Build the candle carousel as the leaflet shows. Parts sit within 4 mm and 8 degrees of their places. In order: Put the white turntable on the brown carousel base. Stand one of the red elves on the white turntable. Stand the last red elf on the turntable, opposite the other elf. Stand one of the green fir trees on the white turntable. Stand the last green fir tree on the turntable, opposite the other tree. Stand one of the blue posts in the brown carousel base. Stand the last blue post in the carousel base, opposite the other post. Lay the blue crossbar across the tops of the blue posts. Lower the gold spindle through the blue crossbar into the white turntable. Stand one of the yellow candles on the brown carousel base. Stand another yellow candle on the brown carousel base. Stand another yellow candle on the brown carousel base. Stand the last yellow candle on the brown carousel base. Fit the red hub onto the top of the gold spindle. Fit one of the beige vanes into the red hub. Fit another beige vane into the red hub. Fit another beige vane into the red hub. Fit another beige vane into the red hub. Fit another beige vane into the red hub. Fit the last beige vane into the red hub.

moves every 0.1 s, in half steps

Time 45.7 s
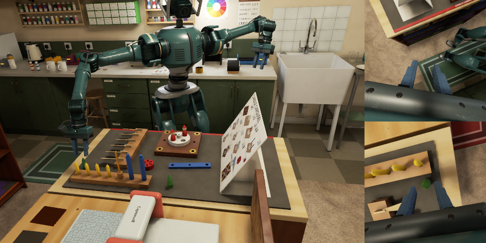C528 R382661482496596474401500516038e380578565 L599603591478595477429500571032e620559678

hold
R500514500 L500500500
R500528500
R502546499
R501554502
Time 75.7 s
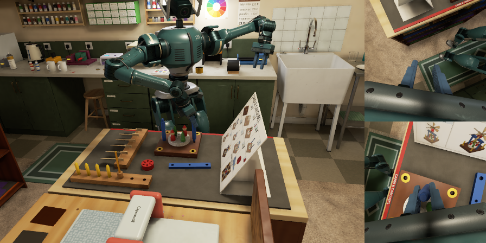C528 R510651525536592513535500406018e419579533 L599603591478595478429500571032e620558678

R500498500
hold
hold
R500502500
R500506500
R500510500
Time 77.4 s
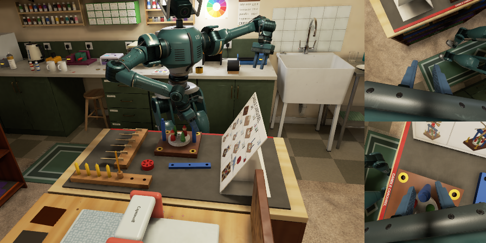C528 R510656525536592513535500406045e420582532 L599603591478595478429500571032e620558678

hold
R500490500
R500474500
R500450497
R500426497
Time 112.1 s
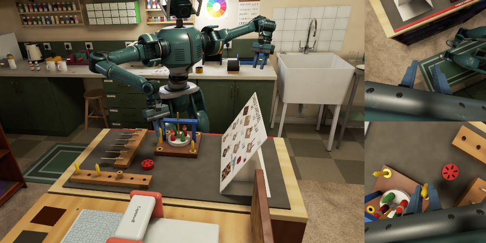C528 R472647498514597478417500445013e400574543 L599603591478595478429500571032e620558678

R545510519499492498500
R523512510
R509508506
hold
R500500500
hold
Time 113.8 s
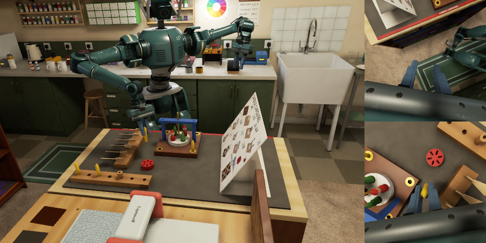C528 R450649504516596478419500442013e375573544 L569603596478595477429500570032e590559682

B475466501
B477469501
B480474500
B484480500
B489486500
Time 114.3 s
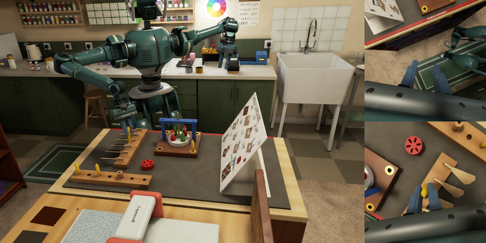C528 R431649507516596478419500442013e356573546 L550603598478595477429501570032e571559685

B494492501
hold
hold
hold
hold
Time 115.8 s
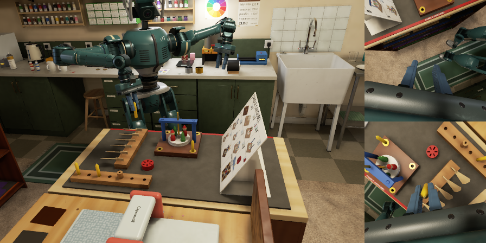C528 R444620514519596481430500428013e362563543 L548603598478595477429500570032e569559685

R597470541500480500500
R600484545500480500500
R601494543502480499500
R601502543500478497500
R602508545499478498500e591490488
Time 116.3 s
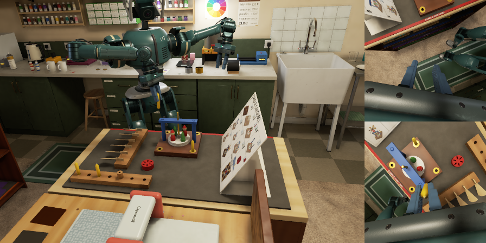C528 R470616525522597486445500417013e383558537 L548603598478595477429500570032e569559685

R600516545499478498500e595494493
R598522543500478500500
R597536541500478500500
R593546539500480500500
R584560537500480497500
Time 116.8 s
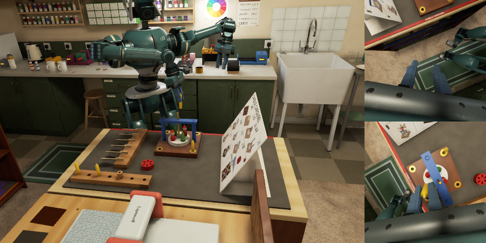C528 R496624536524597490462500407013e409561536 L548603598478595477429500570032e569559685

R573570532500480497500
R561586527500482500500
R550594522500484500500
R537600515499486498500
R523598510499486498500
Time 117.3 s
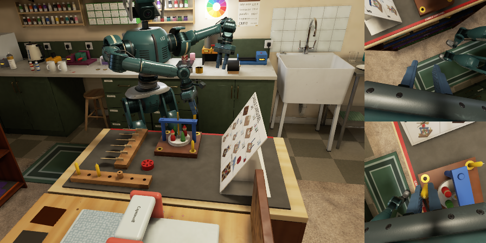C528 R511646543525597494477500403013e425574539 L549603598478595477429500570032e569559685

R512584506499490498500e519544508
R505570504500492500500e513536507
R503550500e509526506
R500530500500498500500e505514504
R500512500
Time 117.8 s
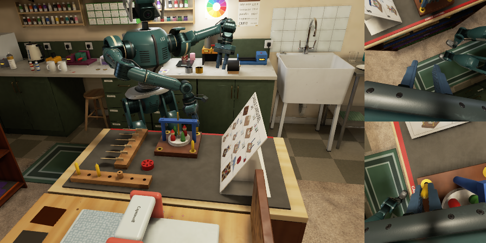C528 R513662544526596496483500401013e429583541 L549603598478595477429500570032e569559685

hold
hold
hold
R499504498
R500506497
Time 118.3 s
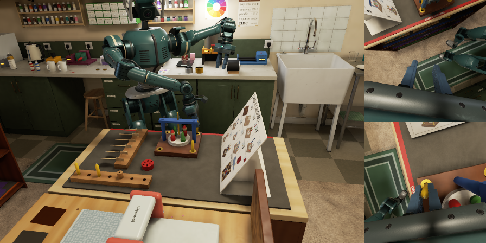C528 R513663544526596496484500401013e429583541 L548603598478595477429500570032e569559685

R502510499
R501512502
R498518501
R500522500
R500526500
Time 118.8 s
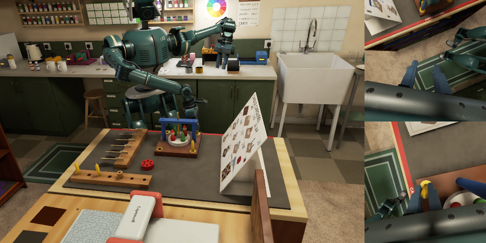C528 R514667544526596496484500401013e429585541 L548603598478595477429500570032e569559685

R500526500
R499518498
hold
R497506500
R497500500
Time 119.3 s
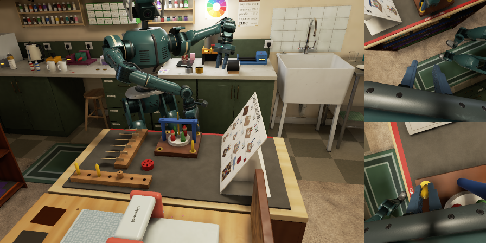C528 R514668544527596496484500401013e430587541 L548603598478595477429500570032e569559685

hold
hold
R500498500
hold
R500498500500500500515
hold
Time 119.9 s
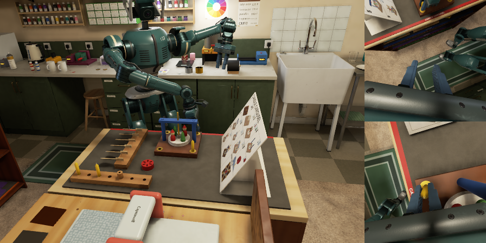C528 R514668544526596496484500401016e430587541 L549603598478595477429500570032e569559685

hold
hold
R500498500
R500486500
R500470500
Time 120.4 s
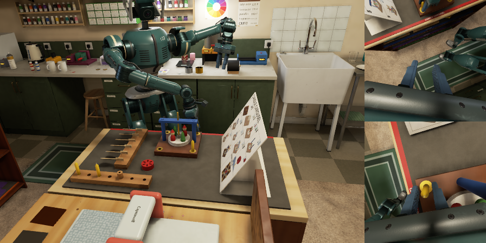C528 R513667544526596496484500401028e429586541 L548603598478595477429500570032e569559685

R500446500
R500426500
R500406500
R499392498
R494388495500504500500
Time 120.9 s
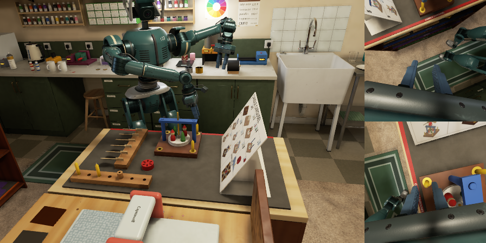C528 R513646544527596495484500401028e426575539 L548603598478595477429500570032e569559685

R483394491501508502500
R456412476501512502500
R428440459500516500500
R409468447500520500500e411470483
R402486444500520500500
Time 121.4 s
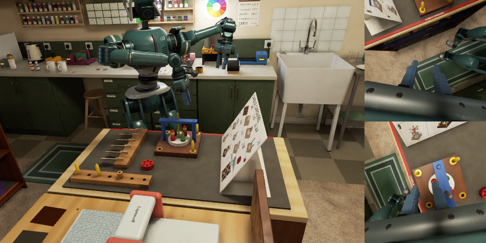C528 R499627536526596492472500404028e411563536 L548603598478595477429500570032e569559685

R401498443501522502500
R399500441501524502500
R397502441501526502500
R398500442500528500500
R399500441500528500500
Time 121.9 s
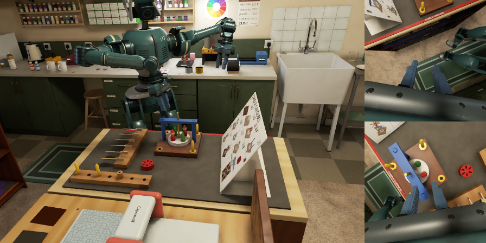C528 R473626521523596487451500413028e386563535 L548603598478595477429500570032e569559685

R399500441500528500500e419502516
R398502442500530503500
R398500442500530503500
R399500441500530500500
R399500441500530500500
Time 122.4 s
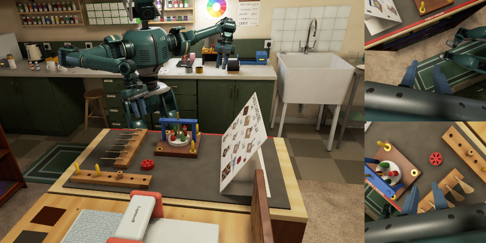C528 R447626505519596481430500429028e365565541 L548603598478595477429500570032e569559685

R399502444500530500500
R399500444500530500500e448508527
R398500442500530500500e457504526
R401502443500530503500
R398506442500530503500
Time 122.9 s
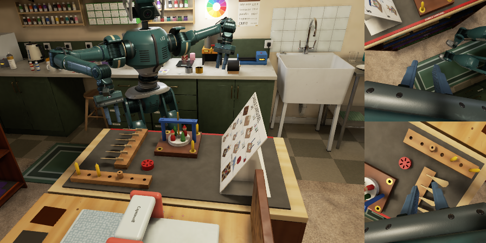C528 R420626490513596477413500451028e352568547 L548603598478595477429500570032e569559685

R399510444500528500500
R398518442500526500500
R402526444500526500500
R407538448498524501500
R412554451498524501500
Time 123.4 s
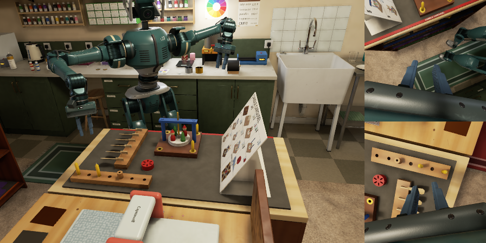C528 R394632475508597475404501473028e348572551 L548603598478595477429500570032e569559685

R426570459498522501500e506512495
R442582467500518500500e513514490
R463580478500514500500e517516487
R480572490500512500500
R492552496498508501500
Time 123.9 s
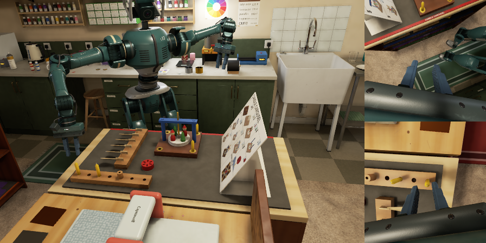C528 R381652468504597475401501489028e351576548 L548603598478595477429500570032e569559685

R497532500498504501500
R500514500
hold
hold
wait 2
R500518500
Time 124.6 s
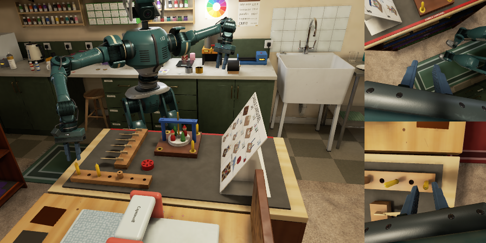C528 R380656468503596474400500490028e352577547 L548603598478595477429500570032e569559685

R502538499
R502554499
R502554499
R500544500
R500530500
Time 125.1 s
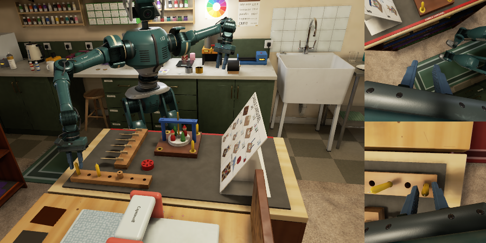C528 R381668467503597474400500490028e355582545 L548603598478595477429500570032e569559685

R500514500
hold
R500500500
hold
R500500500500500500481
hold
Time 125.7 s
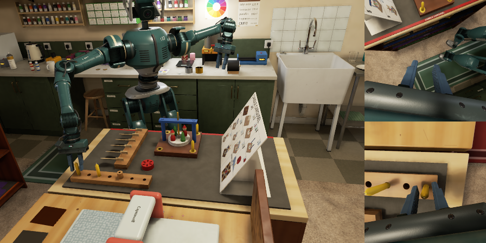C528 R381670467503596474400500490024e356583545 L548603598478595477429500570032e569559685

hold
hold
hold
hold
R500496500
R500478500
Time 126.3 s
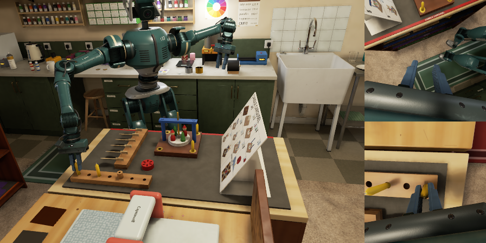C528 R381669467503596474400500490013e356583545 L548603598478595477429500570032e569559685

R501454502
R511434511500494500500
R527430525500486500500
R550444542500480500500
R571462559502476499500
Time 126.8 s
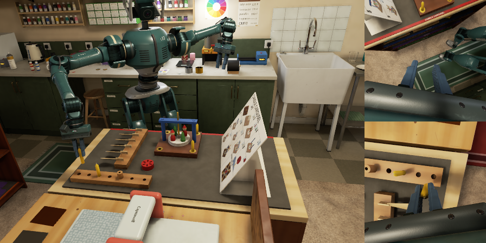C528 R388654474506596474402500480013e349577549 L548603598478595477429500570032e569559685

R582480571502472499500e485488514
R584494574500470500500e490490510
R586500575500468500500e497494502
R586502575502466499500e503500498
R584500574502464499500e510496493
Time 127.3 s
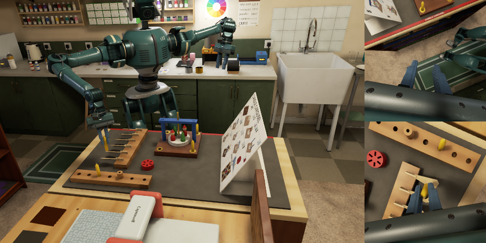C528 R410652494513596477412500453013e347575551 L548603598478595477429500570032e569559685

R584502574500464500500
R586500575500462500500
R586500575502462499500
R586500575502462499500
R584500574500462500500e542492473
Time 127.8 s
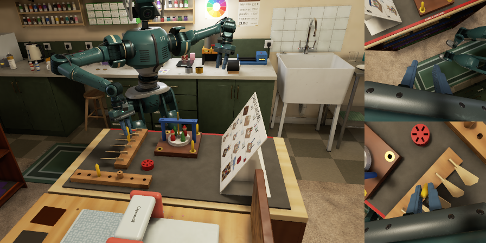C528 R432652514520596482433500426013e353575547 L548603598478595477429500570032e569559685

R584500577500462500500
R583498575500464500500
R584500577502464499500
R584500574502466499500e572496470
R586500575500468500500e575494470
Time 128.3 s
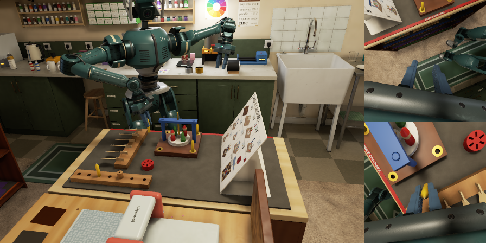C528 R454652533524596490460500408013e368574539 L548603598478595477429500570032e569559685

R583502575500470500500e583498474
R582510574500472500500e589502477
R574520567500476500500
R555534551502482499500
R536544533500486497500
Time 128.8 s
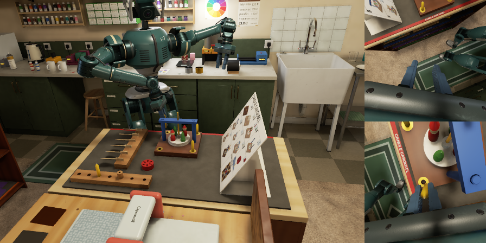C528 R472657550526596495481500402013e389575534 L549603598478595477429500570032e569559685

R517542515
R505528504500496500500
R500514500
hold
hold
hold
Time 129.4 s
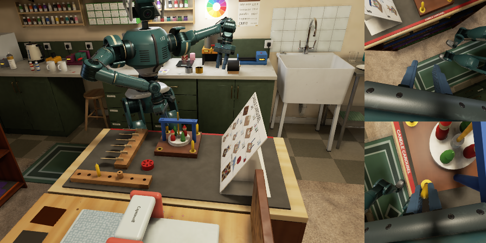C528 R473663551526596496483500401013e393580533 L548603598478595477429500570032e569559685

R499504498
R499508498
R499510498
R500512500
R501518502
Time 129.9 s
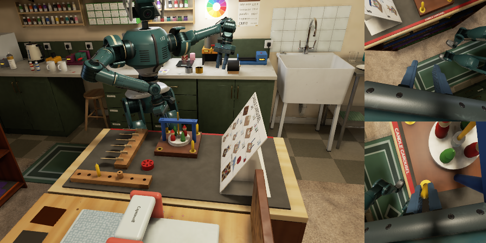C528 R473665551526596496483500401013e393581533 L548603598478595477429500570032e569559685

R501522502
R500524500
R499526498
hold
hold
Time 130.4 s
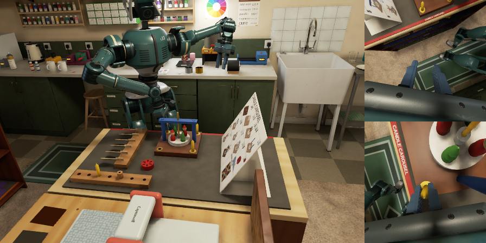C528 R473669551527596496483500401013e393583534 L548603599478595477429500570032e569559685

R497506500
R497500500
R500498500
R500498500
hold
hold
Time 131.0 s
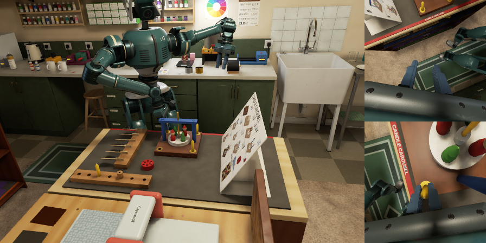C528 R473669551526596496483500401013e394583534 L548603598478595477429500570032e569559685

R500498500500500500515
hold
hold
hold
R500494500
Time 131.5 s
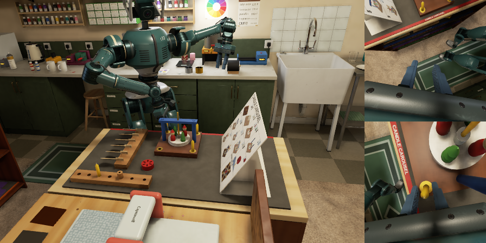C528 R473668551526596496483500401028e394583534 L548603598478595477429500570032e569559685

R500482500e499482498
R500462500
R500442500
R495422494500502500500
R487406483499508498500
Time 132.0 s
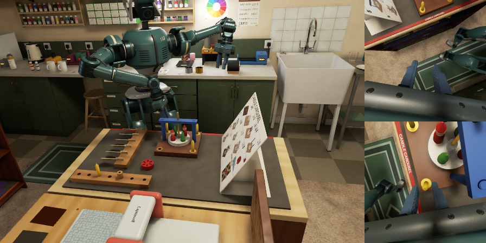C528 R472654550527596495482500402028e391576533 L549603598478595477429500570032e569559685

R473404465499512498500e446448509
R456418446499516498500e433458514
R441440427500518497500e417472520
R434462417500520497500
R432480411500520497500
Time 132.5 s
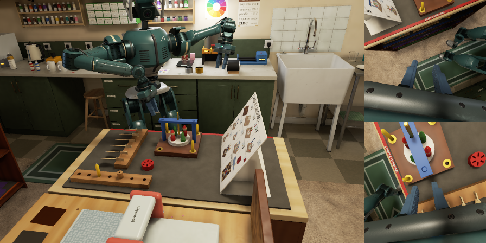C528 R459637533528595490467500406028e372567538 L548603598478595477429500570032e569559685

R429490408499522498500
R427496408499522498500
R427498408498524497500
R428500406498524497500
R429500408498524497500e469502519
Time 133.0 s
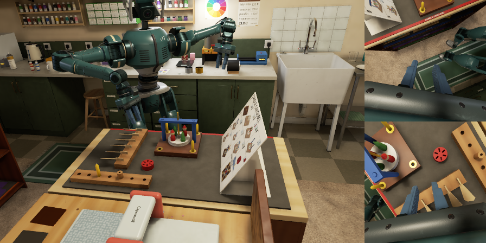C528 R440636509528595484448501414028e357571544 L548603598478595477429500570032e569559685

R428500409498524497500
R427500408496524498500
R427502408497524500500
R428502409498522497500
R427506408498522497500
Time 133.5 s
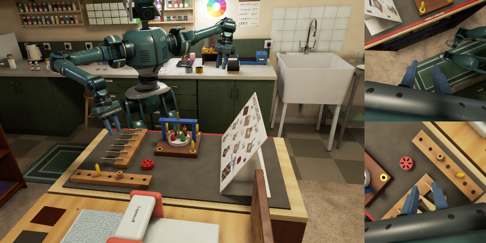C528 R421636484526593476431501427028e352572547 L549603598478595477429500570032e569559685

R429516411497522500500
R434532414497520500500
R440552422496518498500e522514486
R452564441497514500500e525518483
R469566463497512500500e523520485
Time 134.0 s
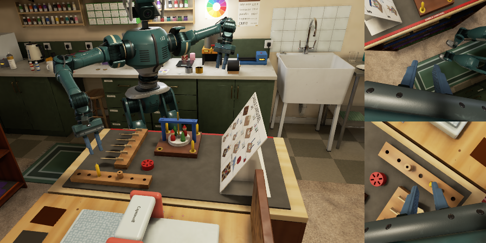C528 R406648465523593471421500439028e357576544 L548603598478595477429500570032e569559685

R485560481
R494542492497504500500
R499522498500502500500
R500510500500502500500
hold
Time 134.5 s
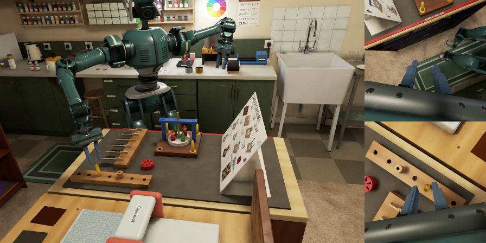C528 R405656463523592469419501442028e359579543 L548603598478595477429500570032e569559685

hold
hold
R500518500
R500538500
R500552500
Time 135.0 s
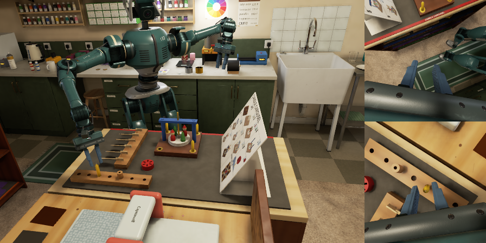C528 R405661463522592469419500442028e360581542 L548603598478595477429500570032e569559685

R500554500
R501546502
R500530500
R500512500
R500504500
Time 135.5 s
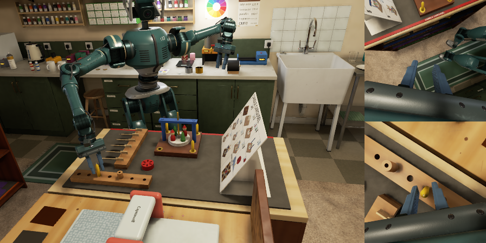C528 R405669463523592469419501442028e363585541 L548603598478595477429500570032e569559685

hold
hold
R500500500500500500481
hold
hold
hold
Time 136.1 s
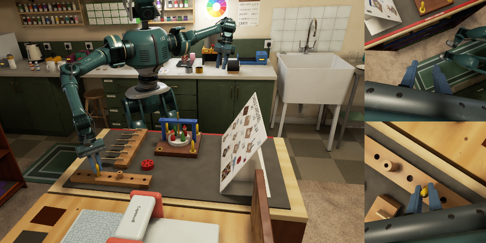C528 R405669463523592469419500442013e363585541 L548603598478595477429500570032e569559685

R500496500
R500476500
R504456502
R521446514500494500500
R540452530500486500500
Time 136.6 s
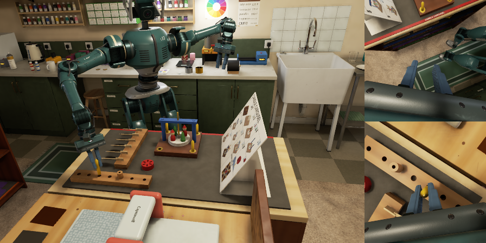C528 R407662464523592469419500441013e361582542 L548603598478595477429500570032e569559685

R562470545500478500500
R578488559500474500500
R586498565500470500500e508490494
R587498564502468499500e516488491
R587496564502466499500
